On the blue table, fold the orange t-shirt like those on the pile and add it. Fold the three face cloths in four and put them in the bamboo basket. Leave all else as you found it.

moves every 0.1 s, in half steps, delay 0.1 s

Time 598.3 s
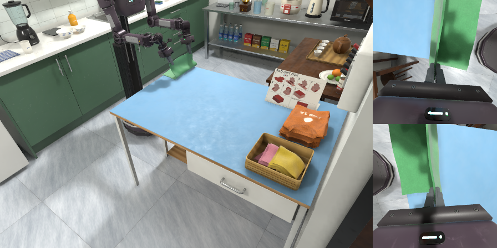C539 R458710680537593498577469444003e361664722 L491710725513593465423531555003e415664802

R466528524506500506500 L467528522506502506500
R467528522504500505500 L469528521506502506500
R470530522504500505500 L470530522504500505500
R470532522503500507500 L470532522503500507500
R470532522503500507500 L473532521503500507500
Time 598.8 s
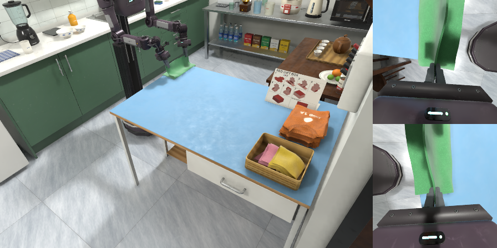C539 R450719686531595502578476443003e355666726 L483719731507595469421524557003e411665806

R471532520504500505500 L472532518504500505500
R475526518504500505500 L475528518
R479522515 L481522516502500504500
R484514511 L485514512
R489510507502500501500 L488510509
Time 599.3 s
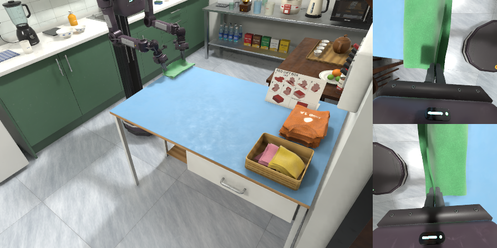C539 R443726691528596505579480442003e350666727 L477726735503596472420520557003e407666809

hold
hold
R499498502
hold
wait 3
R500500500500498500540 L500500500502500501540
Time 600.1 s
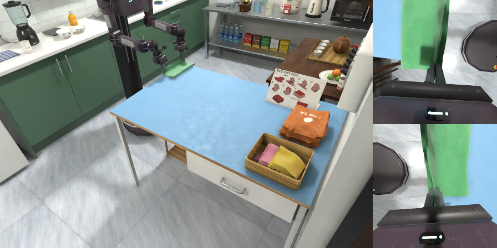C539 R442727691527596505579481442003e349666728 L476727736503596472420520557003e406666810

R500500500500498500540 L500500500502500501540
R500500500500500500540 L500498500502500501540
R499498502500500500540 L499498502500500500540
R499498502500500500540 L499498502500500500540
R499498502500500500532 L499498502500500500540
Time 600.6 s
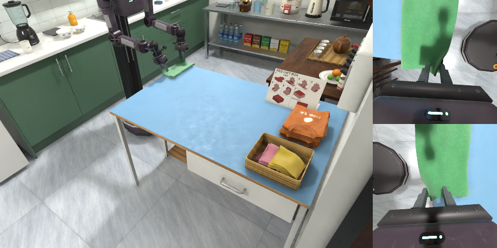C539 R443727691527596506580481443043e350666727 L476728736503596473420519558032e407666810

L499498502500500500531
hold
hold
hold
hold
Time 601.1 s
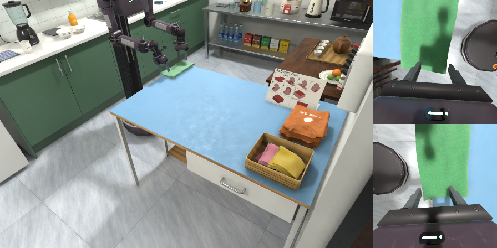C539 R443727691527596506580481443070e350666727 L476727736503596473420518558070e407666810

hold
hold
R497488501498500499500 L498490499499500497500
R497474501497500498495 L498478499499500494495
R497462501493502496500 L497468501498500492500
R496454500490502496489 L498464503498500492490
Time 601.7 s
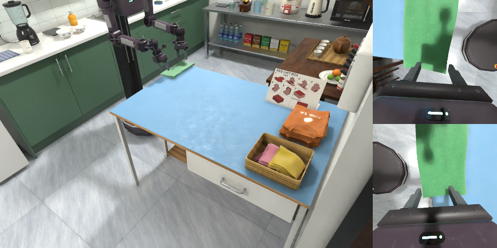C539 R443724691528596504579479443070e349666728 L476724735505596472421521558070e406666811

R489450495485504498500 L498462503496498491500
R484448492482504496485 L498464503496498491485
R473448490480504495500 L497466505497500489500
R467450489479504496496 L496468507497500489496
R466458491480504497500 L495472509498498492500
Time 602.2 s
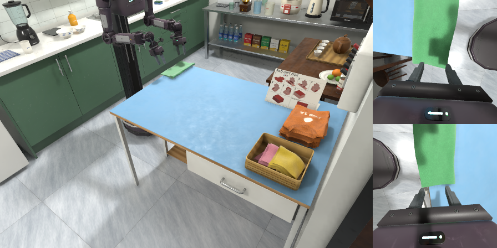C539 R438710689532594487576467444048e338666725 L475715736515594470423530556051e405666817

R470468491485504498500 L497480508499498494500
R478478494489502498500 L499488506499500494500
R484486495494502499500 L500492504
R491492499 L498496503499500497500
hold
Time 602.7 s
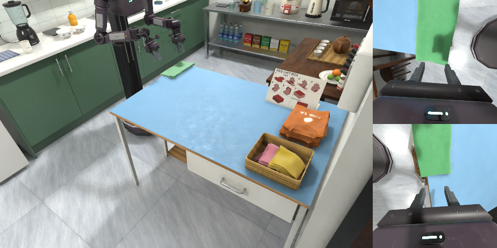C539 R432703687533591476574459446048e326663715 L475711738520593469424535555051e405666823

hold
hold
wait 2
L499498502 B500498500
B502491501
B504482503
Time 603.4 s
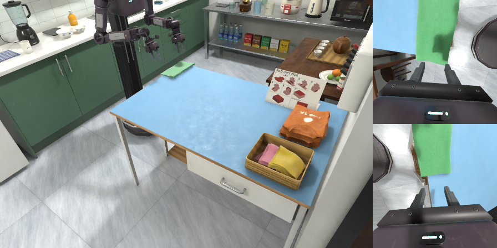C539 R431703686533591476574459446048e326663714 L474711737520593469424535555051e405666822

B506472504
B507463505
B509455506
B511449507
B512445508
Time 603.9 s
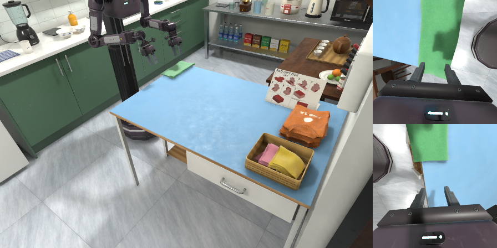C539 R424703667533591477575459448048e319663694 L466711719521593469423535554051e395666803

B512442508
B513439508
B513439508
B512441508
B512444508
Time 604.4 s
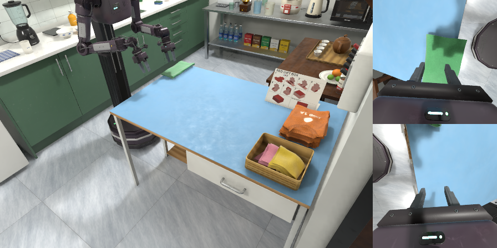C539 R415703638534591478577460450048e308663661 L455711691522593470421535551051e381666773

B511449507
B509455506
B508461505
B507469505
B504479503
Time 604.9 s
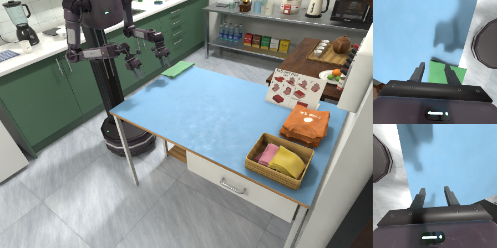C539 R408703617535591479578459452048e301663638 L447711671522593471420535549051e372666752

B502489502
hold
hold
hold
hold
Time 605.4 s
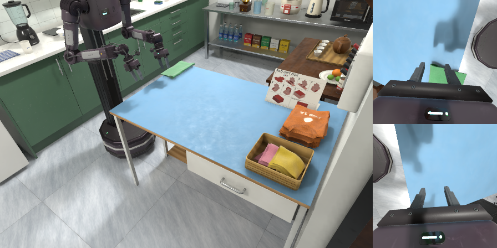C539 R408703616535591479578459452048e301663635 L447711670522593470420535549051e371666749

hold
hold
hold
hold
hold
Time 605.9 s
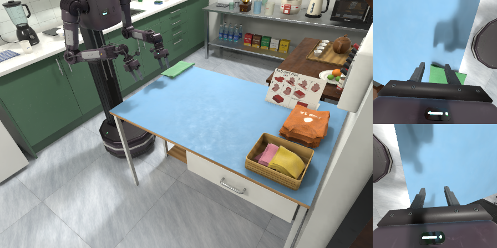C539 R408703615535591479578460452048e301663635 L447711669522593470420535549051e371666749

L508494517500496496500
L519490533502494489500
L530488551504490482500
L538486564505486477500
L542488568503484476500
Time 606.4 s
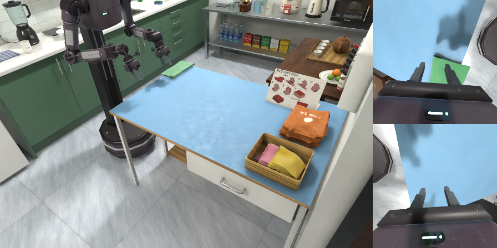C539 R408703615535591479578459452048e301663635 L452709677534591474421542545051e374666758

L542492568502482478500
L539494566492480483500
L537496563480478490500e448494520
L532498562475478494500e428500498
L530498561475476494500e438498494
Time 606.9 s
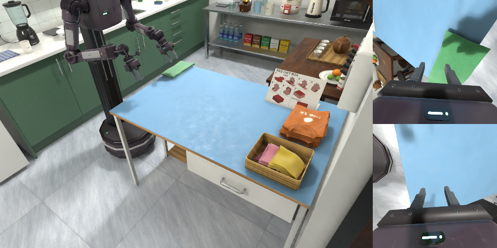C539 R408703615535591479578460452048e301663635 L463707695551582475421556526051e375661775

L528498557476476492500e449496492
L527500552475478494500e459496491
L525500546473478498500e467500484
L523500542474478500500
L518500539474480505500
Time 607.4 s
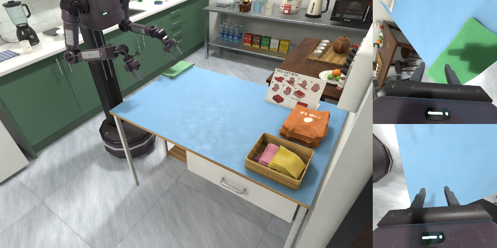C539 R408703615535591479578460452048e301663635 L472707711561573468421561491051e360660771

L517500537471482505500
L517502534471482505500
L516504531472482506500
L513504529472482506500
L513504529471482505500
